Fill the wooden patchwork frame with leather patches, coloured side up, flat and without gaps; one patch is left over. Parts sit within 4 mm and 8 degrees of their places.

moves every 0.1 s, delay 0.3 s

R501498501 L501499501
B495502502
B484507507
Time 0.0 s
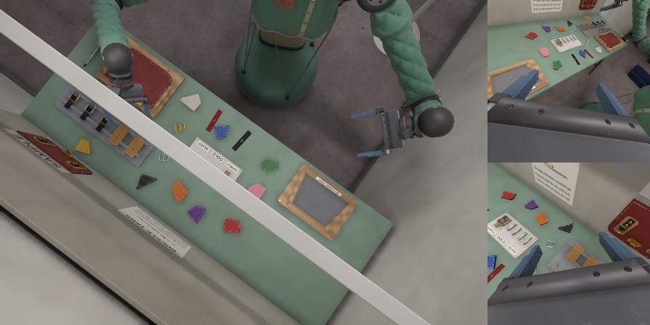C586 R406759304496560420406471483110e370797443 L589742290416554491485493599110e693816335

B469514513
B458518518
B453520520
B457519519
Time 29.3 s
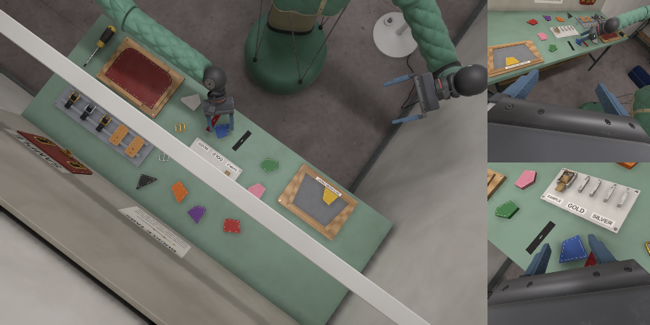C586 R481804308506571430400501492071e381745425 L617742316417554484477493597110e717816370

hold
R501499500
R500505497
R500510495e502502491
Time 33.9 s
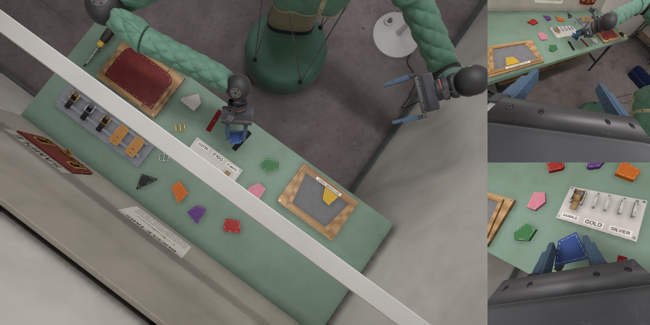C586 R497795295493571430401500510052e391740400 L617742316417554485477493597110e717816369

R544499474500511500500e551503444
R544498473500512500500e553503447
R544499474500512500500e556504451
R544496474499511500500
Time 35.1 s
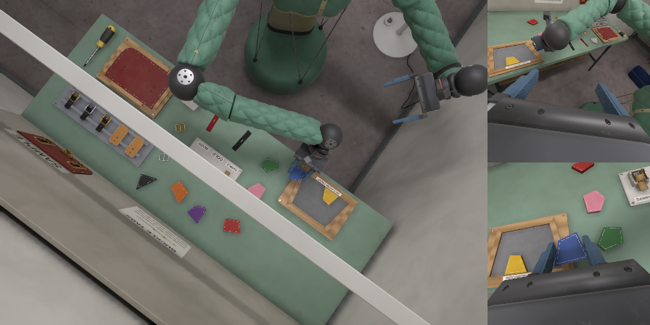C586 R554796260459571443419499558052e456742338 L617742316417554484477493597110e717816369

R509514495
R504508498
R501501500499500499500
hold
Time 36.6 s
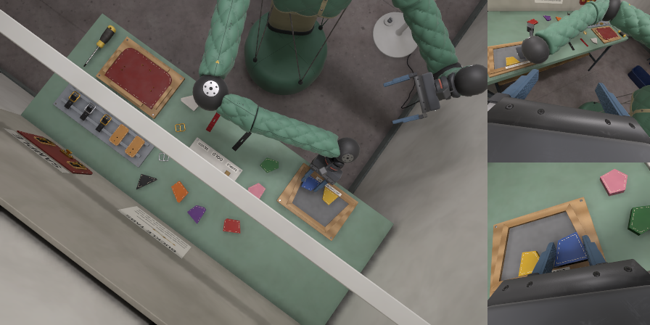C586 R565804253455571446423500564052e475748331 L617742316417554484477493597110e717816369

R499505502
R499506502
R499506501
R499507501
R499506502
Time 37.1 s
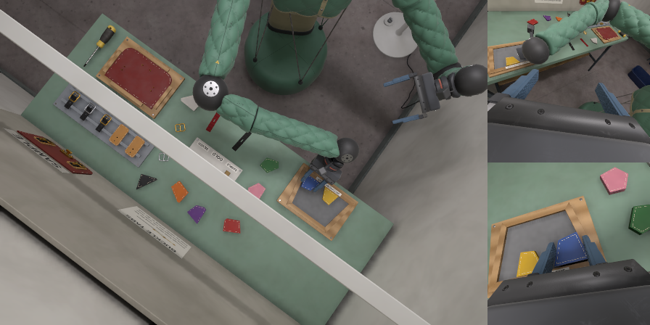C586 R565806253455571446423500564052e474749332 L617742316417554484477493597110e717816369

R499502504
hold
hold
R499499502500500500510
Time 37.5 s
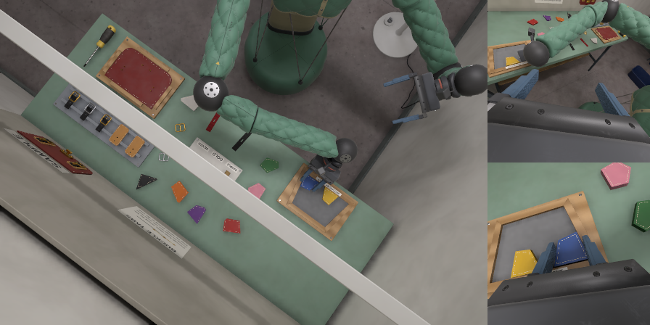C586 R565809253455571446423500564052e475751332 L617742316417554484477493597110e717816369

R499499502500500500506
hold
hold
R499499501
hold
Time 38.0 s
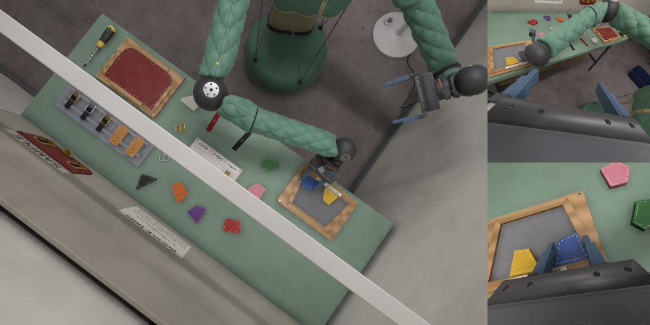C586 R565809254455571446423500564053e474751332 L617742316417554484477493597110e717816369

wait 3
R499491501
R497483502500499500537
R490476505500495500500
R482475510499490500500e472483508
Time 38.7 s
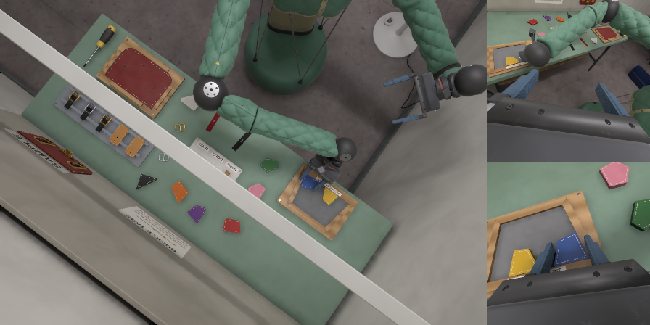C586 R565809254454571446423500564058e474751332 L617742316417554484477493597110e717816369

R474479513499486500500e461486513
R470486515500484500500e456490517
R468494515500483500500
R469498515499482500500
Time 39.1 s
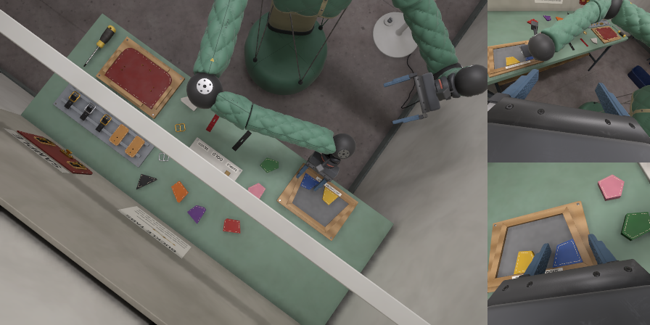C586 R561801255458571443419500559083e467746334 L617742316417554485477493597110e717816368

R470499516500482500500
R469499516500483500500
R468502517499483500500e455501530
R467507517499483500500
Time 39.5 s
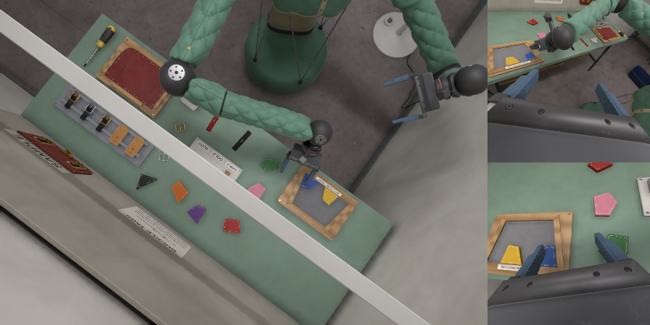C586 R549798261474570433407500536095e446742343 L617742316417554484477493597110e717816368

R470512516500485500500
R475518513500489500500
R483518509500494500500
R489516506e492508507
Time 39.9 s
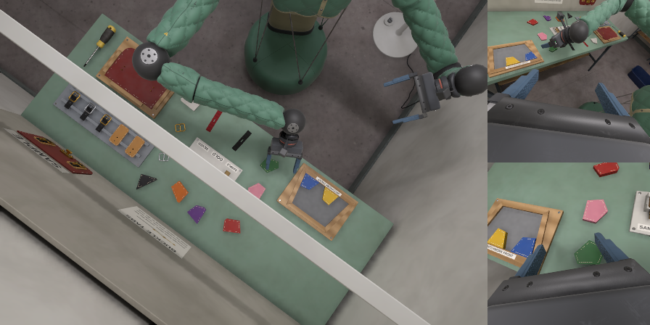C586 R536799268491569428401500512095e426741357 L617742316417554484477493597110e717816369

R496507503
hold
R499498501
hold
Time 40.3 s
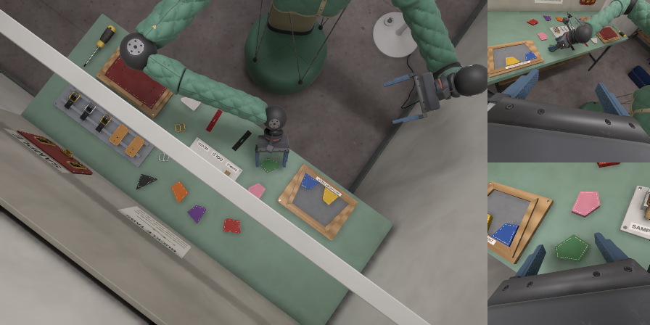C586 R528807272499569428400500501095e417745365 L617742316417554484477493597110e717816369

R499500500
R499506498
R499511496500500500495
R499510497
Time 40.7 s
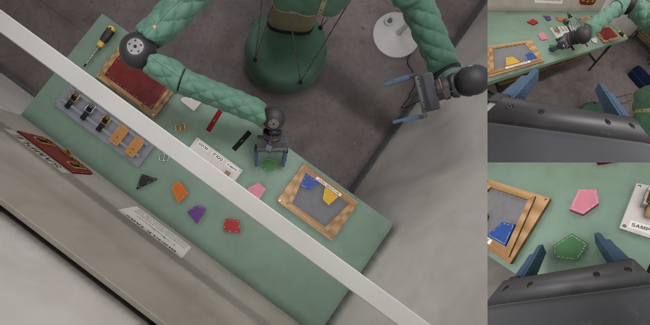C586 R528808272498569428400500502095e416745365 L617742316417554484477493597110e717816369

hold
R499500501
R499499501499500500494
hold
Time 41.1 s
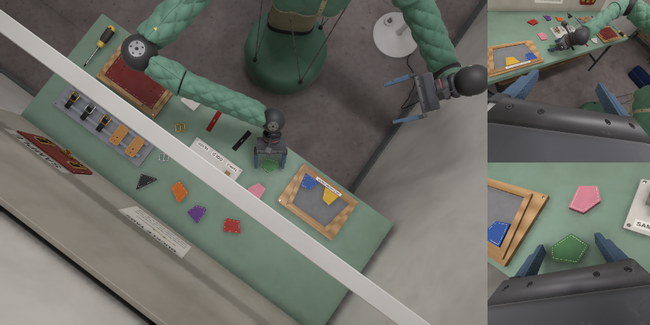C586 R528811271498569428400500502092e417748364 L617742316417554484477493597110e717816369

hold
R499498501500500499487
hold
R499499501500500500500
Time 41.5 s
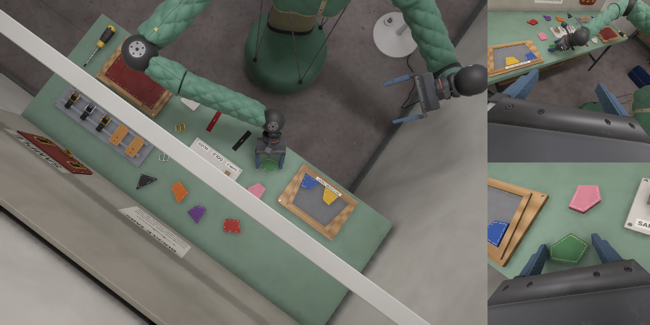C586 R528812271498569427400500502084e417748364 L617742316417554484477493597110e717816369

R500499501
R500498501500500500492
hold
hold
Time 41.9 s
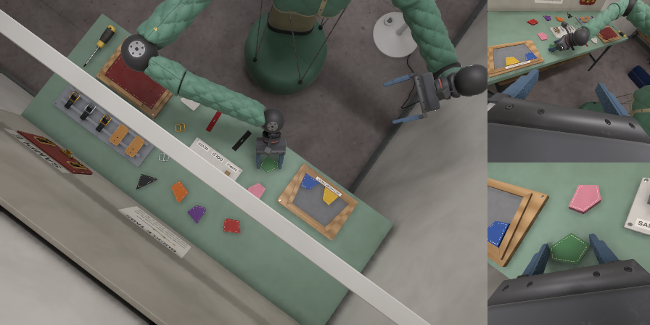C586 R528812271499569428400500502076e417748365 L617742316417554484477493597110e717816369

R499499501
hold
R499497501
R500489501
R502479500500499500500e501488498
R509471496500494500500
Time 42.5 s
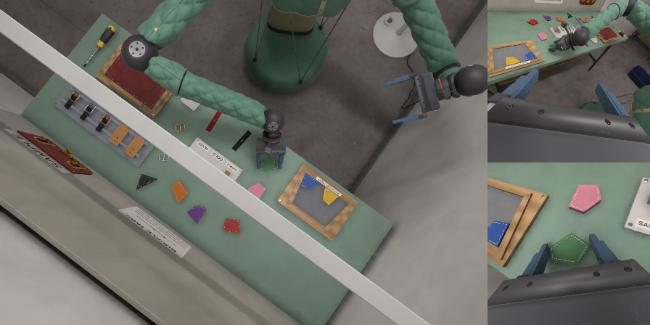C586 R528812271499569428400500502076e417748364 L617742316417554484477493597110e717816369

R517467491500489500500
R525474486500485500500
R530484483500482500500e514490488
R533492482500480500500e516494486
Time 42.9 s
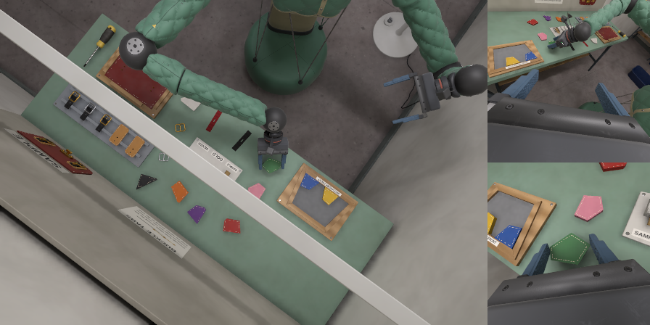C586 R530803269503569428400500496076e417744364 L617742316417554484477493597110e717816369

R532496482500480499500e515497487
R532498482500480499500e518498485
R531499483500480500500e520498484
R533497483499480500500e522495483
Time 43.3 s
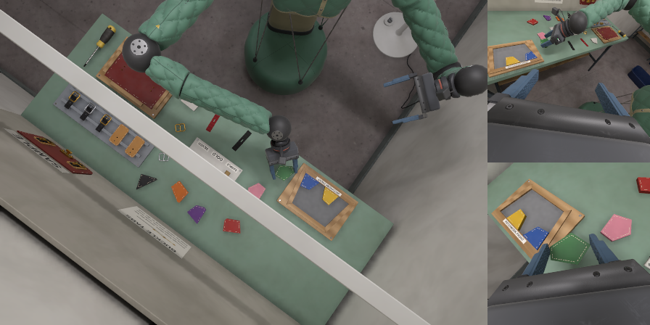C586 R543798262521570431404500470076e422739360 L617742316417554485477493597110e717816369

R533498483499480499500e525494482
R533500483500480499500e527498481
R532502483500481500500e531502479
R531506483500482500500e532508479
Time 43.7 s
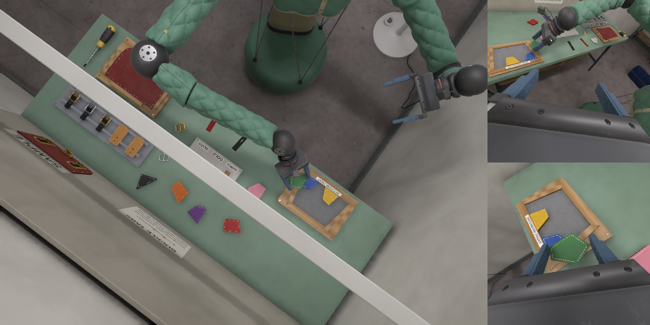C586 R557797254540569440417500444076e429736355 L617742316417554484477493597110e717816369

R529509484500485500500
R522512488500490500500
R514512493499495500500
R505507498
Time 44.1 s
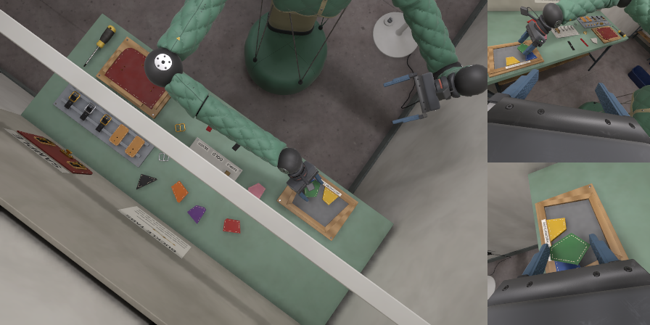C586 R571800246555570453435500424076e440735347 L617742316417554484477493597110e717816369

hold
hold
hold
R500499501
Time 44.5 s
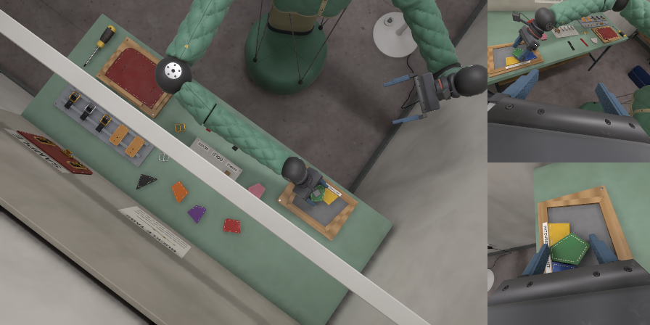C586 R576804242558569457440500420076e446740343 L617742316417554485477493597110e717816369

hold
hold
R500499502
hold
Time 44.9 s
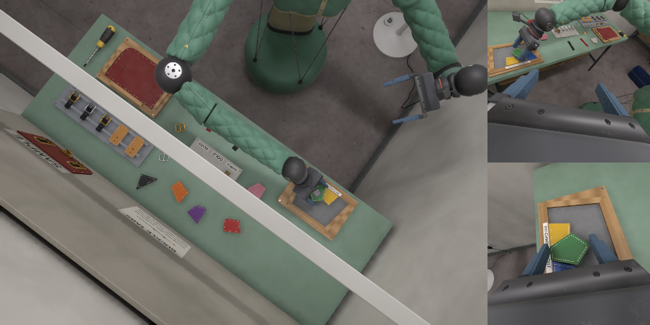C586 R576804243558569457440500420076e446740343 L617742316417554484477493597110e717816369

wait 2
R499501501
R500503501
R500505501
R499505501
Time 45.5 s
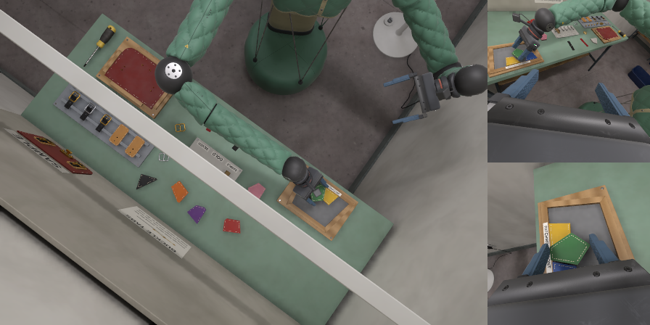C586 R576804243558569457440500420076e446740343 L617742316417554484477493597110e717816369

R499506502
R499506502
R501504503
R502501504
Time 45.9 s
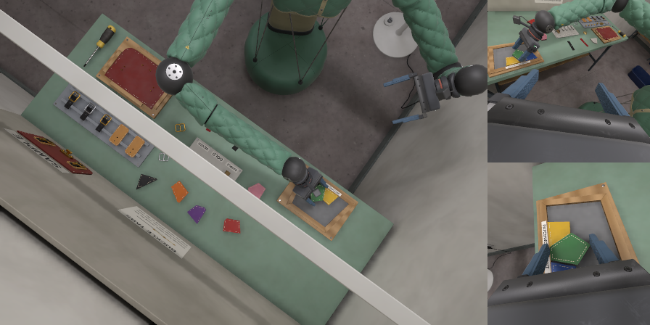C586 R576807242558569457440500420076e447741343 L617742316417554484477493597110e717816369

hold
R501499504500499500510
R501499504500499500506
hold
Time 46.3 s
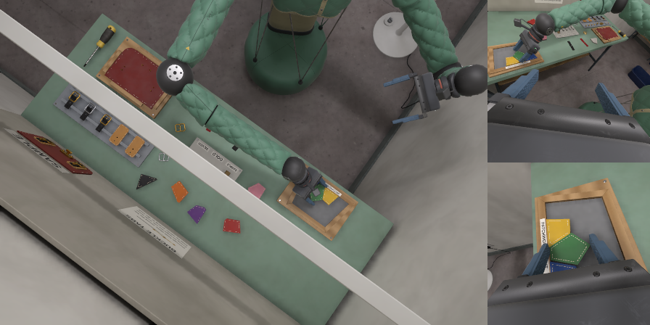C586 R577809243558569457440500420076e447742343 L617742316417554484477493597110e717816369

R503499507501499499500
hold
hold
R502494505501499500500
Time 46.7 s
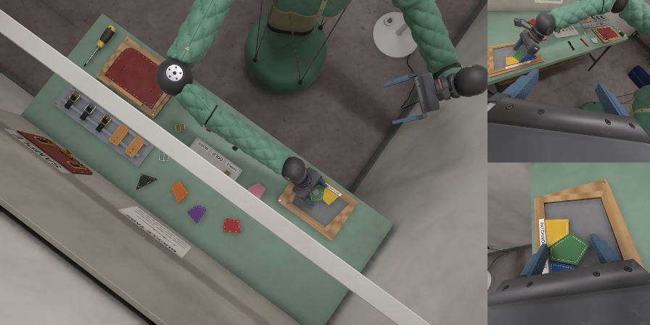C586 R576809242557569456440499420080e447742343 L617742316417554485477493597110e717816369

R502490504501499500460
R502489498501499499460
R499495488501500500460
R498500480500500500472e515512492
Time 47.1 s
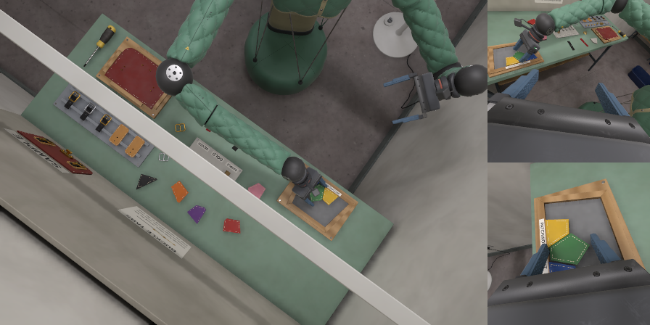C586 R576809242557569456440499420080e447742343 L617742316417554484477493597110e717816369

R498500477e516512492
R499499481e516512492
R499497487e514511493
R498497493e509508496
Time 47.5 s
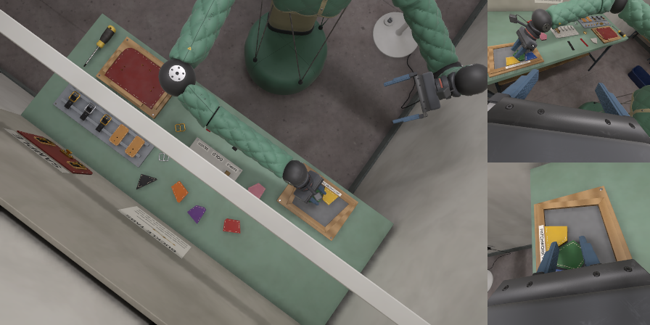C586 R577807238558569457440500420032e449743341 L617742317417554484477493597110e717816369

hold
R499500501
R500501501
R500504501
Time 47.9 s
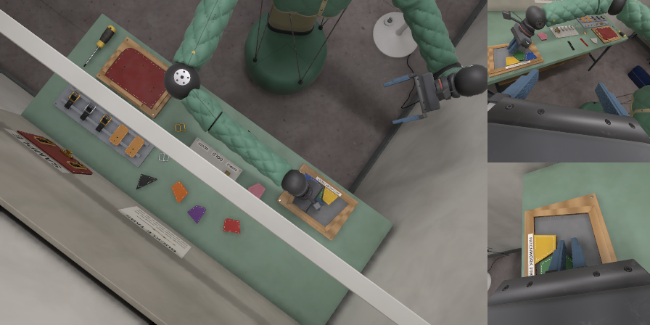C586 R576807232558569457440500420012e452744340 L617742316417554484477493597110e717816369

R500506501
R499505502
R499501503
R499499505
